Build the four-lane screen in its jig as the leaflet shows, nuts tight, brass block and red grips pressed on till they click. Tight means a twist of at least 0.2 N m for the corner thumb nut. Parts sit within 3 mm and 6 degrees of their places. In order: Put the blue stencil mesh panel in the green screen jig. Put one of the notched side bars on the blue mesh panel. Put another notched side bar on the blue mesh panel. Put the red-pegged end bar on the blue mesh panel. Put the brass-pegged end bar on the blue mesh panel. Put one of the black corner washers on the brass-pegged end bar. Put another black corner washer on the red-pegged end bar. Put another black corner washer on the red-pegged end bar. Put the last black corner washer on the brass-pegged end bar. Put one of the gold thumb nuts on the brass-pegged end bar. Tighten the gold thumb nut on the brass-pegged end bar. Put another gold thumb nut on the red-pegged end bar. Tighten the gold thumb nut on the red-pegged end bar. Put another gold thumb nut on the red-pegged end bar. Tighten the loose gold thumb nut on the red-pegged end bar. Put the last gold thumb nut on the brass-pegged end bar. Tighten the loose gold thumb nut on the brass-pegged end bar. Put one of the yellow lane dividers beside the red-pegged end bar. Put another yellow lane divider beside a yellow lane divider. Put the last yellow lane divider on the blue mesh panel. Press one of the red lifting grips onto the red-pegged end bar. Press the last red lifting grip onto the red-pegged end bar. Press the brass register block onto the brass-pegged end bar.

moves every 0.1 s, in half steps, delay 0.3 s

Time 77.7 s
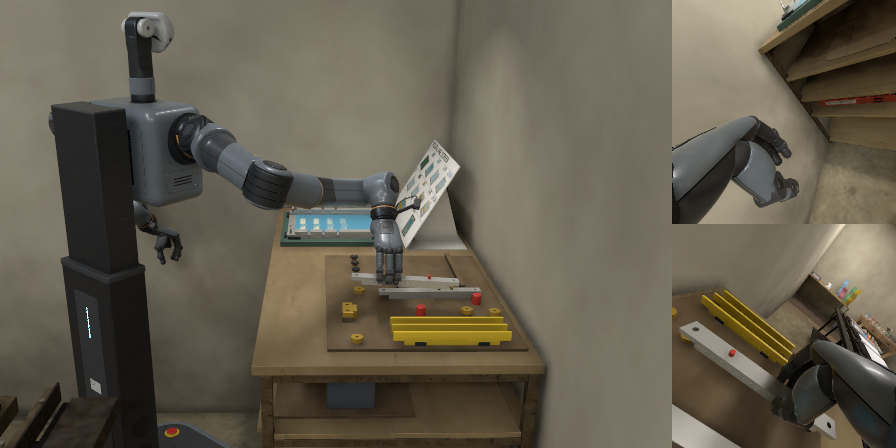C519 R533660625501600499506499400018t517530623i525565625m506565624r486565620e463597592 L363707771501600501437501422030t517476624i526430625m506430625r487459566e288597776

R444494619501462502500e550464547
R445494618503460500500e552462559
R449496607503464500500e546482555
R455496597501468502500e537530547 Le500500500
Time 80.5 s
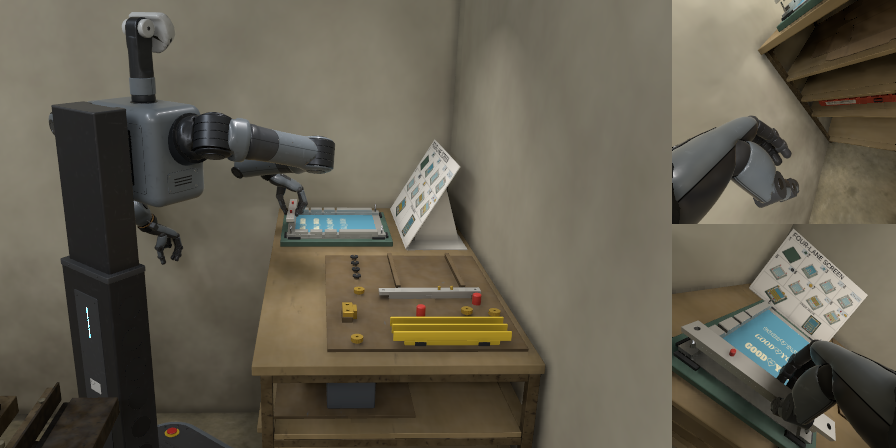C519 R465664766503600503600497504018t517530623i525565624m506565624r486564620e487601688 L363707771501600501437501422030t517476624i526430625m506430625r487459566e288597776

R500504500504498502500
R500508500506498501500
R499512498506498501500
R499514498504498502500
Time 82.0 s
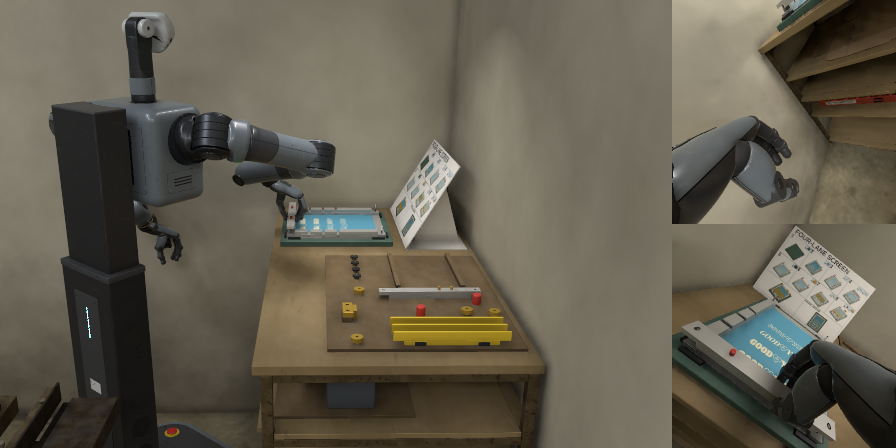C519 R465669766501600507600498506018t517530623i525565624m506565624r486564620e487604686 L363708771501600501437501422030t517476624i526430625m506430625r487459566e288597776

R500520500
R500516500
R500508500
hold
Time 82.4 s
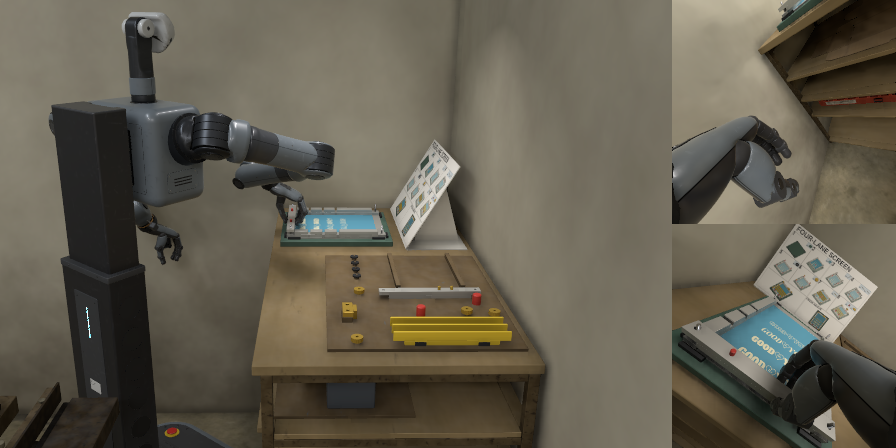C519 R465673766501600507600498506018t517530623i525565624m506565624r486564620e487605686 L363708771501600501437501422030t517476624i526430625m506430625r487459566e288597776

hold
hold
hold
Rm500492497
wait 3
Rt502514496i499492498m500496499r500499500
Rt500499500i500499500m500499500r500499500
R500500500i500501500m500501500r500501500
Rt500499500i500501500m500502500r500502500
Rt500499500i500502500m500502500r500503500
Rt500498500i500503500m500503500r500503500
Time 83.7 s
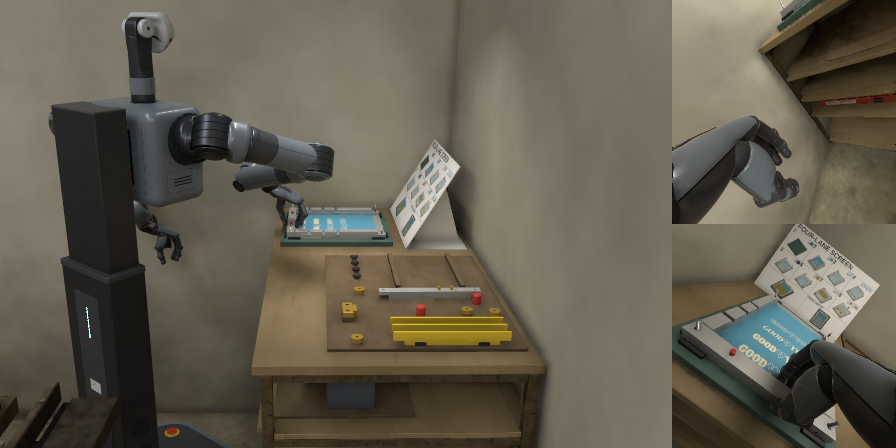C519 R465673766501600507600498506020t517529623i525566625m506565625r486565620e486606686 L363707771501600501437501422030t517476624i526430625m506430625r487459566e288597776

Rt500490500i501509500m500508500r499509500
R500496500t500489500i501510500m500509500r499510500
R500482500i501506500
R503464495e509478495
R524456469500490500500e529462462
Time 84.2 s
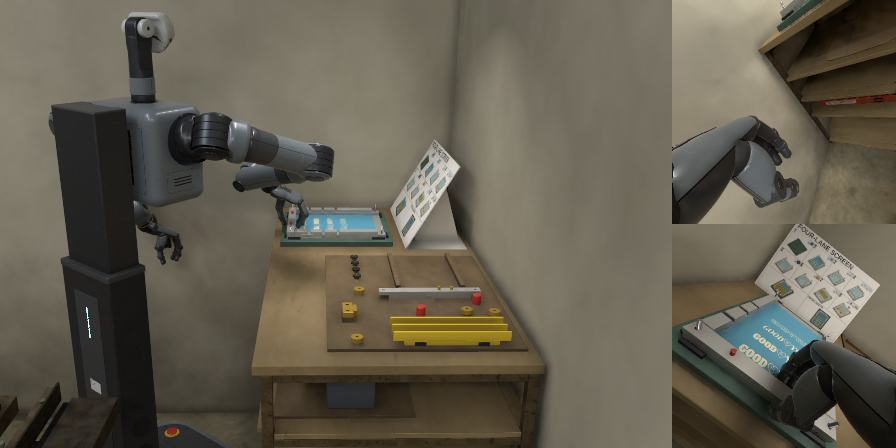C519 R465673766501600507600498506037t517520623i526575625m506573625r485574621e486606686 L363707771501600501437501422030t517476624i526430625m506430625r487459566e288597776

R545458441497478500500m500501500
R565470418497472500500
R575484405498472501500
R576494399498470501500e520440354
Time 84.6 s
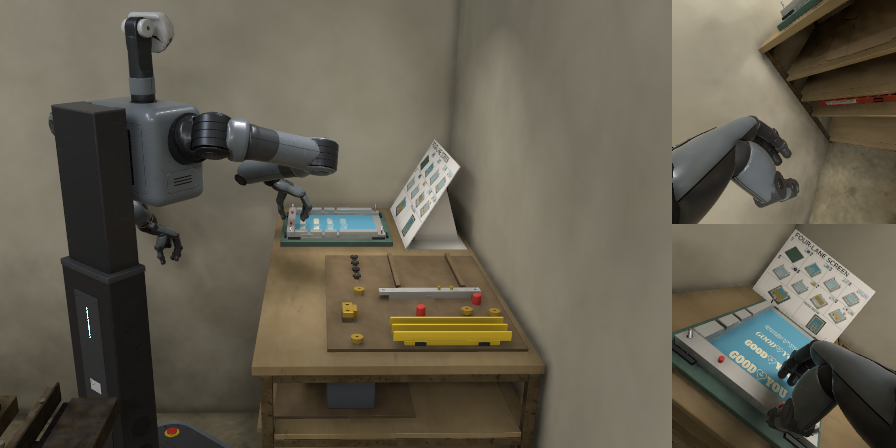C519 R470665760501600507599498514044t517516623i526577625m506577625r485577620e492599678 L363708771501600501437501422030t517476624i526430625m506430625r487459566e288597776

R573496402498468501500e502432358
R574496403497466500500
R575498402499466498500
R577498401500464500500
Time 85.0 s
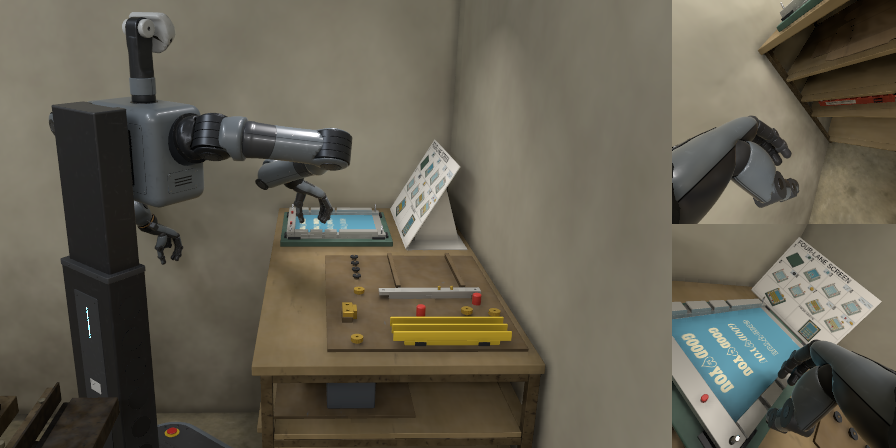C519 R485662741500600506594498534044t517516623i526577625m506577625r485577620e497590654 L364707771501600501437501422030t517476624i526430625m506430625r487459566e288597776

R577500401498464501500
R577500401497464500500
R575498402499464498500
R575498402500462500500
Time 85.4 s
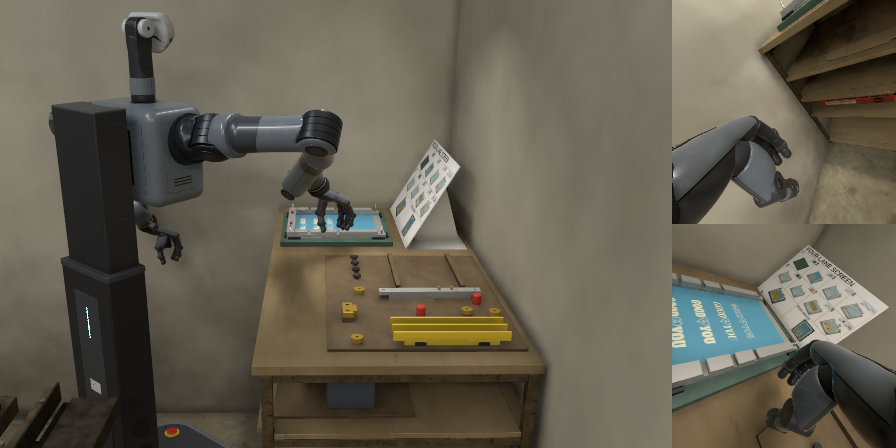C519 R501662720499600504581498558044t517516623i526577625m506577625r485577620e490575625 L363707771501600501437501422030t517476624i526430625m506430625r487459566e288597776

R572500407498464501500
R553500435498476501500
R530500464500486500500
R518500478500490500500
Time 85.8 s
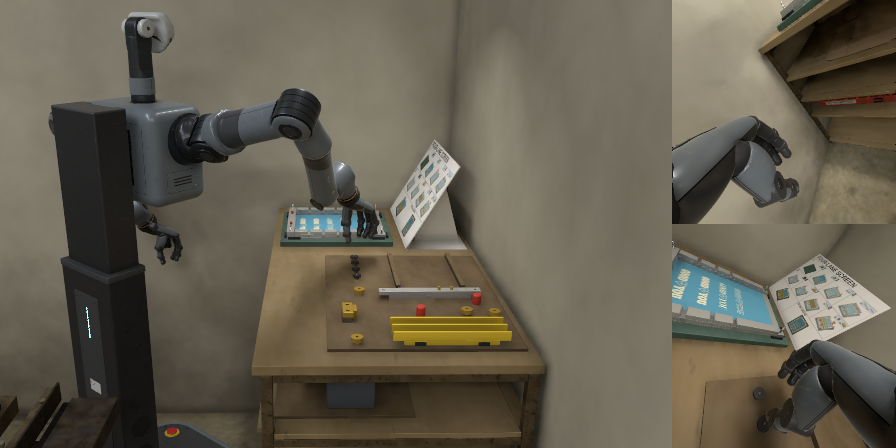C519 R517662698499600502562499579044t517516623i526577625m506577625r485577620e477562611 L363708771501600501437501422030t517476624i526430625m506430625r487459566e288597776

R518500481500492500500
R517500479500492500500
R517500476499492498500
R517500476499492498500
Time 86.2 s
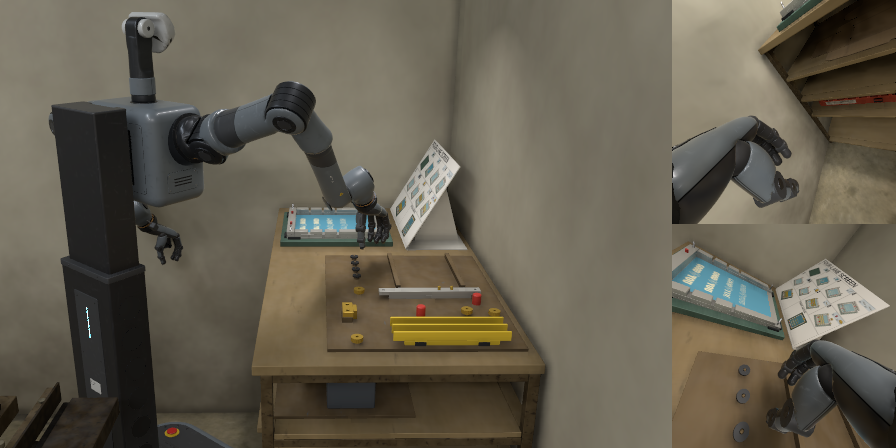C519 R524662689498600502551499586044t517516623i526577625m506577625r485577620e474558609 L363708771501600501437501422030t517476624i526430625m506430625r487459566e288597776

R520500477497492500500e501492504
R519500475498490501500e502502499
R517500474500486503500
R521502465498484501500
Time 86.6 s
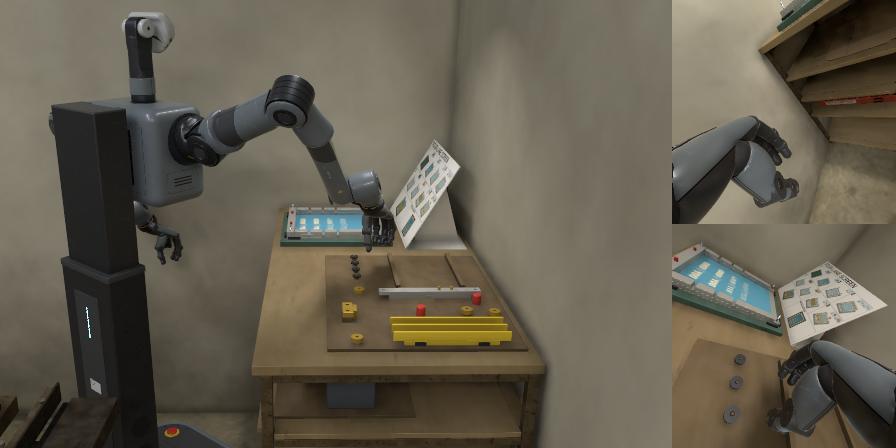C519 R528662684500600502547499588044t517516623i526577625m506577625r485577620e474555611 L363707771501600501437501422030t517476624i526430625m506430625r487459566e288597776

R525500464500484500500
R527500463500486500500
R532500460498484501500
R549502436498478501500
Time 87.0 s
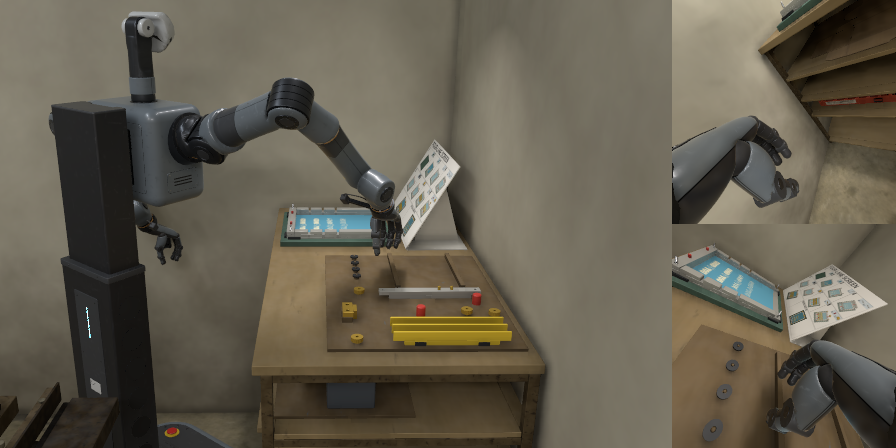C519 R533662677500600501539499592044t517516623i526577625m506577625r485577620e474557610 L363708771501600501437501422030t517476624i526430625m506430625r487459566e288597776

R562502420500472500500
R550502435500478500500
R532504460499486498500
R519502472499492498500
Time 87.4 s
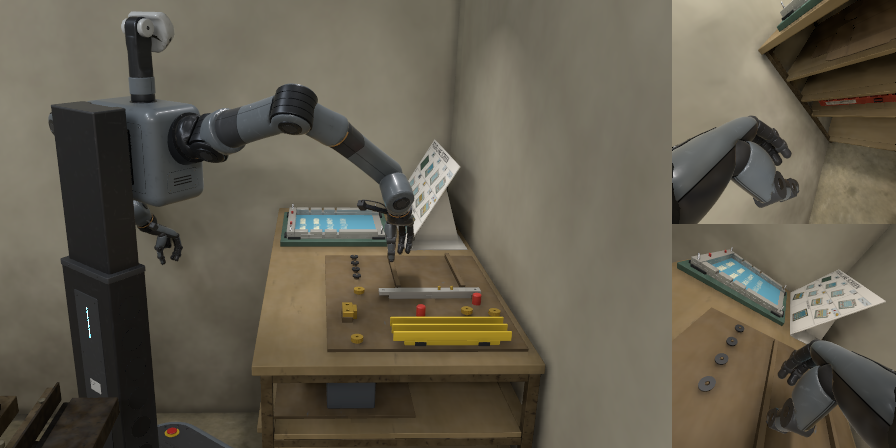C519 R542662665499600501525500597044t517516623i526577625m506577625r485577620e476560610 L363708771501600501437501422030t517476624i526430625m506430625r487459566e288597776

R516500475500494500500
R519502475500492500500
R520504474499492498500
R521502475497492500500
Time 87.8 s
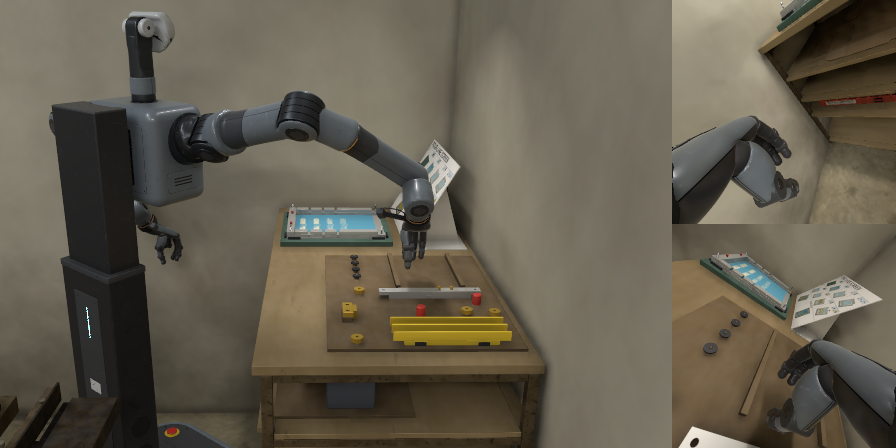C519 R549663656500600501515499599044t517516623i526577625m506577625r485577620e480563613 L363707771501600501437501422030t517476624i526430625m506430625r487459566e288597776

R526504469498490501500e512530506
R539514449500486500500e520558509
R543528432500482500500e527576522
R529534456500486500500e522564521
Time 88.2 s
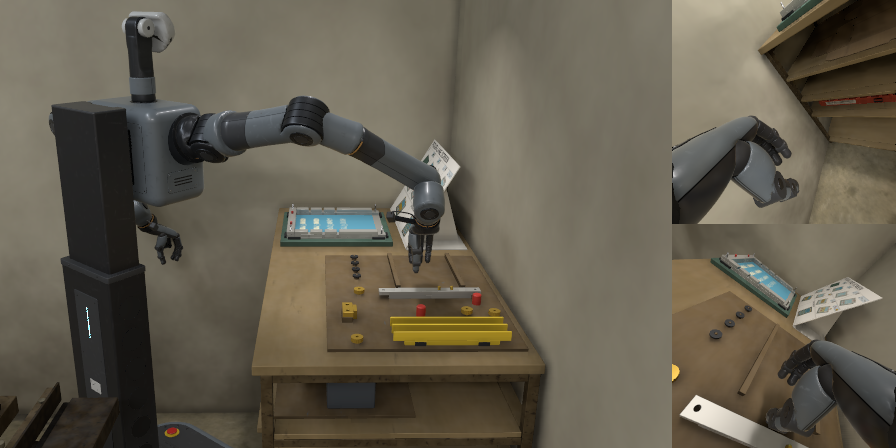C519 R553663651500600500509500600044t517516623i526577625m506577625r485577620e482566615 L363707771501600501437501422030t517476624i526430625m506430625r487459566e288597776

R513530487
R502516496499498498500
hold
hold
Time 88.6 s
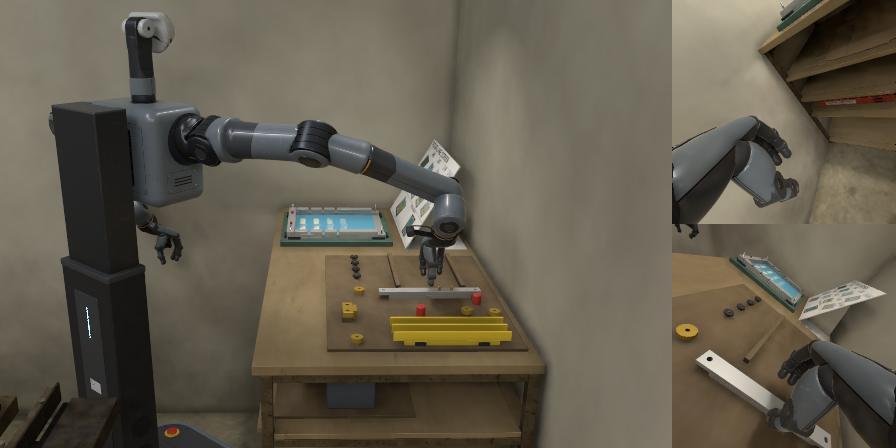C519 R560669641499600500498500600044t517516623i526577625m506577625r485577620e487580618 L364707771501600501437501422030t517476624i526430625m506430625r487459566e288597776

R500500500
hold
hold
hold
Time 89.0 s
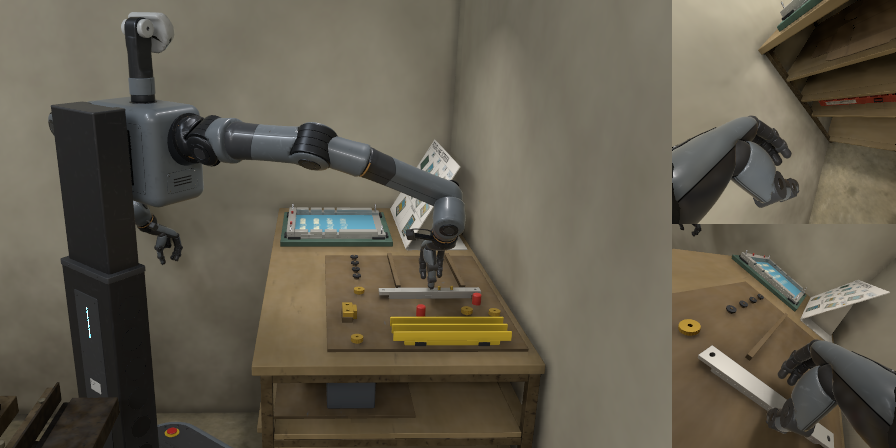C519 R560670641500600500498500600044t517516623i526577625m506577625r485577620e487582619 L363708771501600501437501422030t517476624i526430625m506430625r487459566e288597776

hold
hold
R500506500t500501500i500498500m500499500
R503516500t500505500i499495500m500495500r500496501
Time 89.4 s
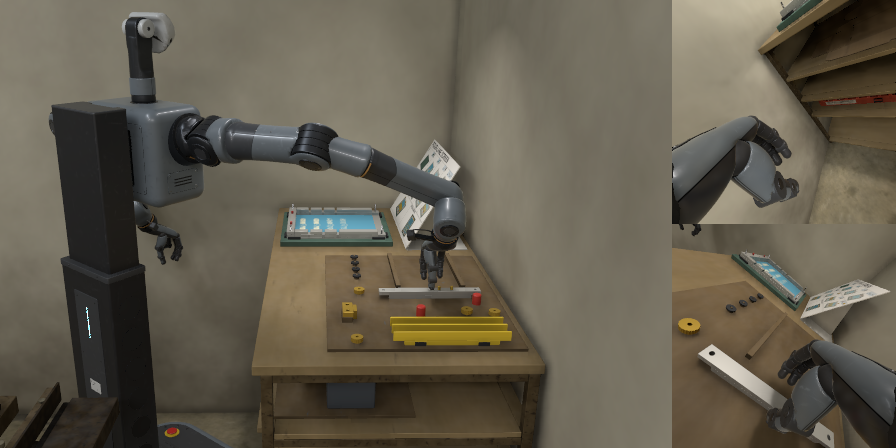C519 R560670641500600500498500600044t517516623i526577625m506577625r485577620e487582619 L363707771501600501437501422030t517476624i526430625m506430625r487459566e288597776

R503526500i499495500e503526500
R503530500i499495500m500495500r500495500e500528497
R500528497t499504500i499494500m500495500r500495500e498522501
R500518500i499494500m500495500r500494500e498514501
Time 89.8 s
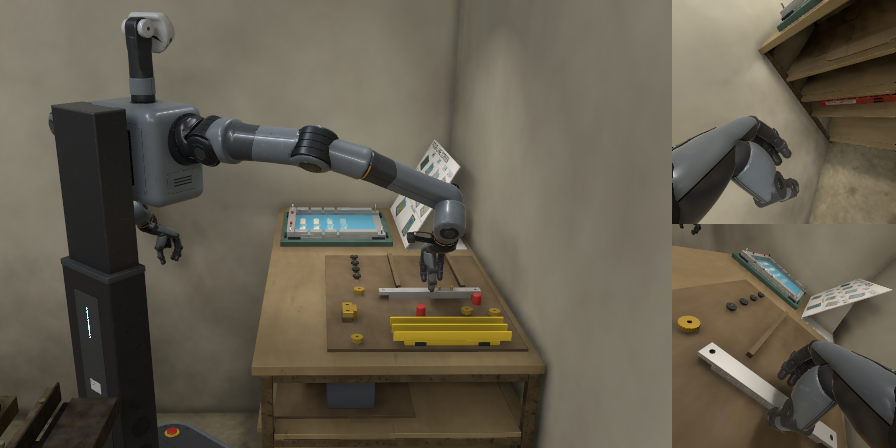C519 R560673641500600500498500600037t517520623i526573625m506573625r485575621e488585619 L363707771501600501437501422030t517476624i526430625m506430625r487459566e288597776

R500508500t500503500i499494500m500495500e497504500
Rt500504500i499494500m500495500r500495500e499504498
Rt500504500i500499500m500495500r501494500
Rt500504500m500495500
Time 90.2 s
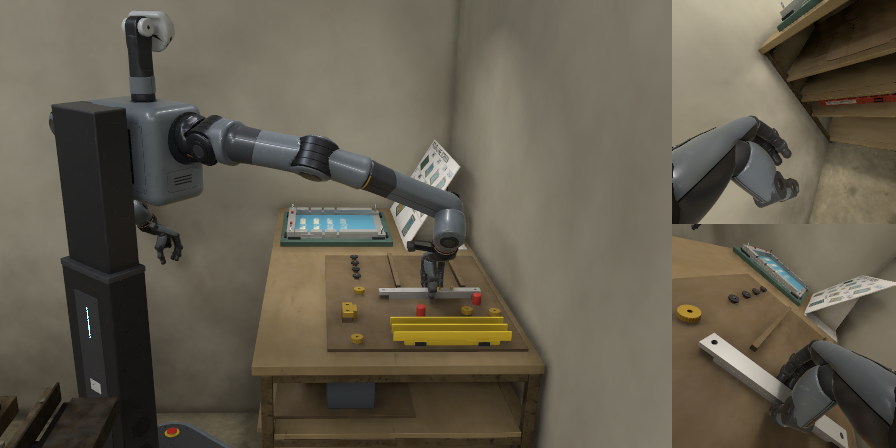C519 R560677641500600500498500600028t516523623i525567625m506568625r485569621e488588620 L363707771501600501437501422030t517476624i526430625m506430625r487459566e289597776

Rt500504500m500497500r501494500
Rt501510498i499492498m500497499r500498499
Rt502521494i499485496m500495497r500496498
Rt503529489i498482494m500492496r500494498
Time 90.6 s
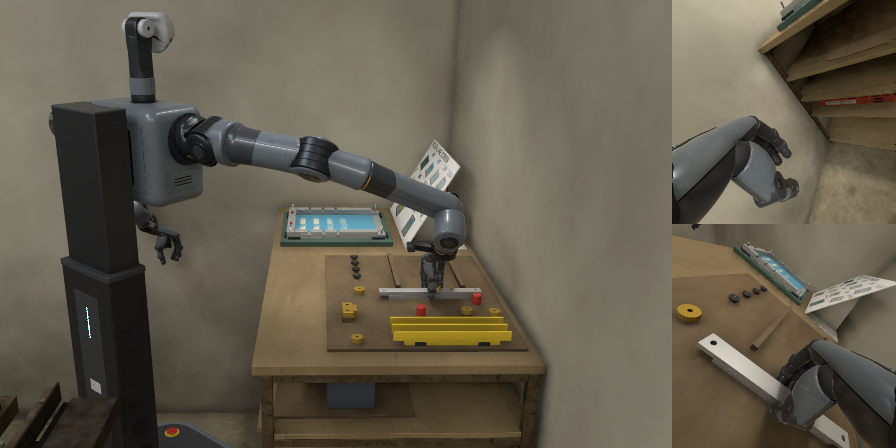C519 R560677641500600500498500600022t517526624i525565625m506564625r486564622e488589619 L363707771501600501437501422030t517476624i526430625m506430625r487459566e288597776

Rr500496499
Rt503530489i499482494m500491497
R500498500r500495498
R500486500t504529489
R500472500
R500464500e489480483
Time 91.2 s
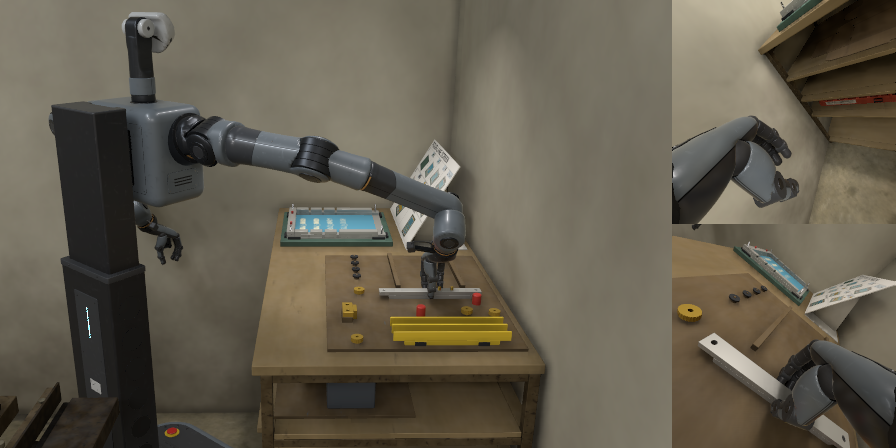C519 R560677640500600500498500600018t516528623i525562625m506563624r486563621e488589619 L363707771501600501437501422030t517476624i526430625m506430625r487459566e288597776

R500462500e491484482
R499478498
R500492500
hold
